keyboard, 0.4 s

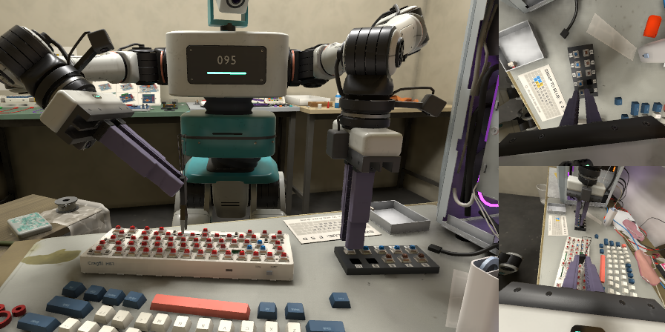R -103 147 430, 76 64 -9, -5 -8 -100, 14. L 155 231 439, 0 100 0, 5 0 -100, 14. Base. Camera 270, 0 27 96, 100 -1 0

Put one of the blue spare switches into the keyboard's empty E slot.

R> x14 L> f6
